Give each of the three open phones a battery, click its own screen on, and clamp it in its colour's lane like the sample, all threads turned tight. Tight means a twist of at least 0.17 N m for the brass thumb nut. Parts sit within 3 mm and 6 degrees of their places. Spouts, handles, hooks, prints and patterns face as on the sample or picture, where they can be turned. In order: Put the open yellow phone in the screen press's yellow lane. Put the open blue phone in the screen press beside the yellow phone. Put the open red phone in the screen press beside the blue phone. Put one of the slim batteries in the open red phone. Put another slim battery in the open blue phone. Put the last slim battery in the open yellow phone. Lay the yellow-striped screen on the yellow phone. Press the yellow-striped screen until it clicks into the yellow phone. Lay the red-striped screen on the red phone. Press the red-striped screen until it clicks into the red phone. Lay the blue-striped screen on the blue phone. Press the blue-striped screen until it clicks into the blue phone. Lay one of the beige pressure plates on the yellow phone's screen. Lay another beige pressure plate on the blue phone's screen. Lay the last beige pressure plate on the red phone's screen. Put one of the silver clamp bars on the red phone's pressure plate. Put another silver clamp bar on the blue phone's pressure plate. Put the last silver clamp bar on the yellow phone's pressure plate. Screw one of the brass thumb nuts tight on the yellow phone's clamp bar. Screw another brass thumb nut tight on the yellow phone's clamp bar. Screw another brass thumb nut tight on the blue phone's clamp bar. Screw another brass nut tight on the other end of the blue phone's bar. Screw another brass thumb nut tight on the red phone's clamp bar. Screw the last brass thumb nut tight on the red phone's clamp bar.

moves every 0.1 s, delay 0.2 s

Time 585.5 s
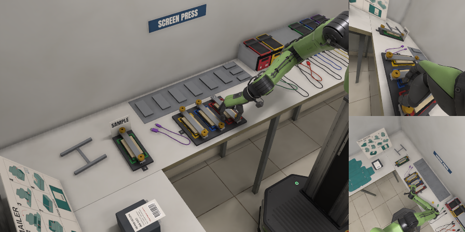C545 R557772518495600500403496524037t517521624i524572625m506572626r490541563e632723570

R526501506499498498500t495495501
R522500489498497497500t497490502
R513500478498497498500t499490501
R498500476498498499500t502493501
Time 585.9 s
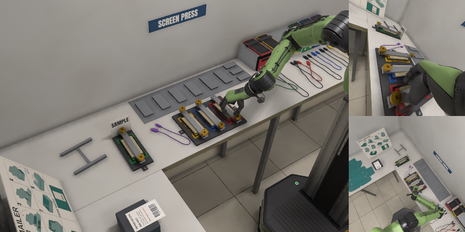C545 R563773525495600501403495524029t514528623i524572625m506572626r490540566e632712579

R485500481t504498500
R477500494501502502500t504501500
R477500508502503502500t503504500
R488500521502503503500t500505500
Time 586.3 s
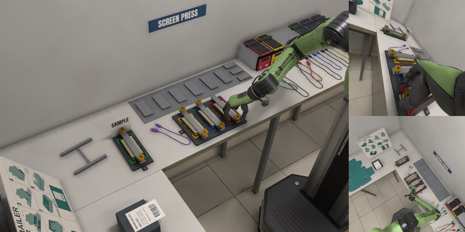C545 R563773516497600499402497521042t513515625i524572625m506572626r490540566e635722571

R503499528502503502500t499505500
R518500520501501499500t495503500
R527501506499498497500t493497500
R524501490498497497500t495490501
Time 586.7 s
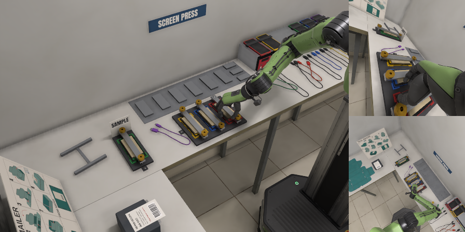C545 R557772523494600502403493525032t521525624i524572625m506572626r490540566e630717575

R513500478497497498500t499487501
R498499476498497499500t502491501
R485500481t505496501
R477500493501501502500t505500500
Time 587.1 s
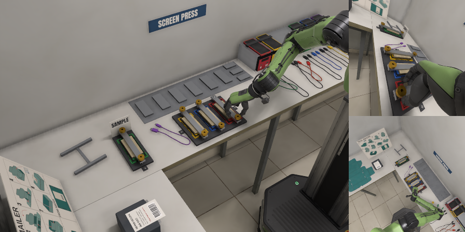C545 R566773521497600499402498522037t509521624i524572625m506572626r490540566e635716576

R477499507502503503500t504504500
R489500521502504503500t501505500
R503500528502503502500t498506500
R518501521501500499500t494504500
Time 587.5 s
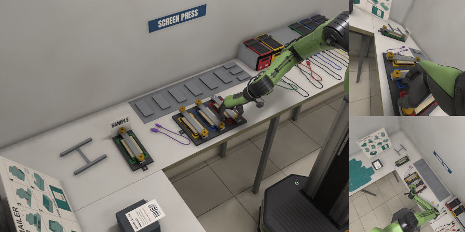C545 R558773517496600500402496522043t517514625i524572625m506572626r490540566e632723570

R527501507499498497500t492498500
R524501491498497497500t493490501
R515500479497497498500t498486502
R507499482498498499500t502490501
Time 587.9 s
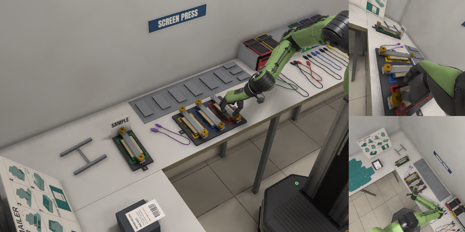C545 R562773525496600501403496524025t514532623i524572625m506572626r490540566e632713579

Rt505495501
Rt503500500
Rt502503500
hold
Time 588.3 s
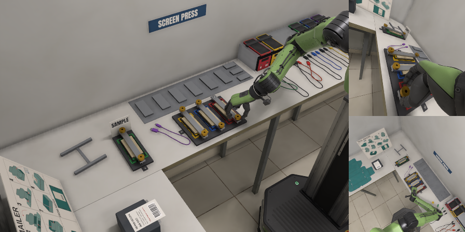C545 R566773519498600499402498521039t512518624i524572625m506572626r490540566e636718575

Rt501503500
R500500499
hold
hold
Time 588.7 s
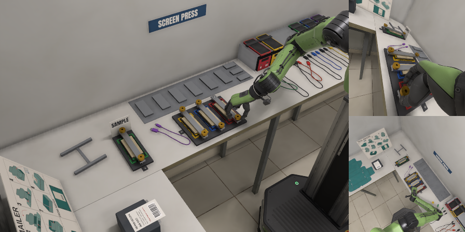C545 R566773519498600498402498521037t514520625i524572625m506572626r490540566e636718575

R500500501
hold
hold
hold
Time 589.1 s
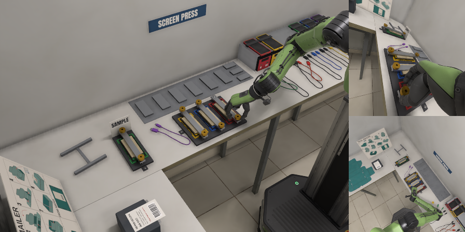C545 R566773519498600498402498521037t515521625i524572625m506572626r490540566e636717575

R493500492500498501500t500502499i500499500m500499499
R484500486501497501500
R477499493502498502500t501504499
R475499506503500503500t501507499
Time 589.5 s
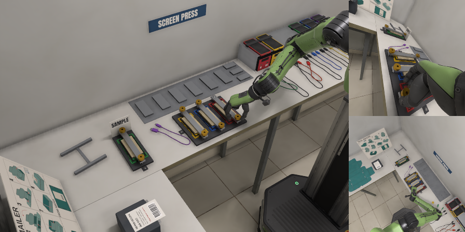C545 R564773518497600498402498519039t514518625i524572625m506572625r490540566e636719574

R486500520502500504500
R501500528501498503500t497505500
R516500520500496500500
R525500505499495498500t496498501
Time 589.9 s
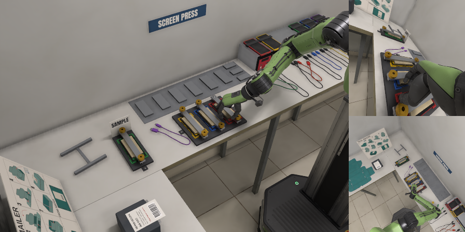C545 R557773521493600501402493518030t518526623i524571625m506571625r490540566e631719573

R521499489499495497500t499497501
R512500479499495498500t500495501
R499500476500495500500t503496501
R488499479500497501500t506499500
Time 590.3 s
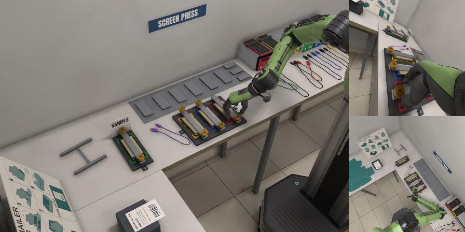C545 R565773522496600500401496511032t510525624i524571625m506571625r490540566e632709581

R478499489501499503500t507503500
R473500502503500503500t504507499
R483501518502499503500t501508499
R498500528500496503500t498506499
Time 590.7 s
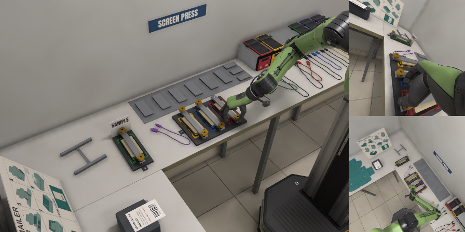C545 R559772516493600501401493507039t518517625i524571625m506571625r490540566e635720573

R514500522499494500500t496501500
R524500507499494497500t495496500
R523500491499495497500t497493501
R516500480500496499500t499492501
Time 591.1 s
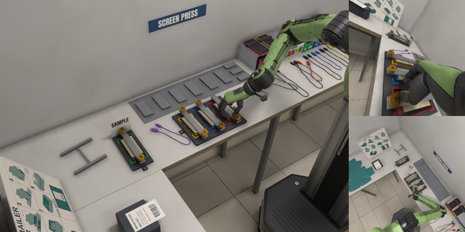C545 R561773524492600501400492501027t516529623i524571625m506571625r490540566e628706583

R503499476500497501500t502494501
R489499477501499502500t504498501
R478500487503500503500t503501500
R473500501503500504500t503505500
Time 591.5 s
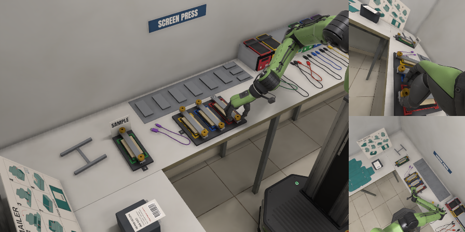C545 R565772517493600500400493496039t513517625i524571625m506571625r490540566e634711580

R482500518500497504500t501506499
R496500529496493502500t498506499
R513500523497492497500t497502500
R524501509499493494500t496498500
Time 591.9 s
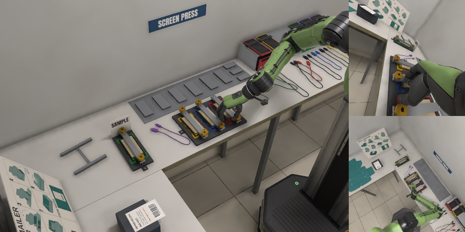C545 R556772519488599501401488493032t519524624i524571625m506571625r490540566e631714577

R524500492500495496500
R518500482501497499500t500496501
R506499477502499502500
R492498476502501504500t504500501
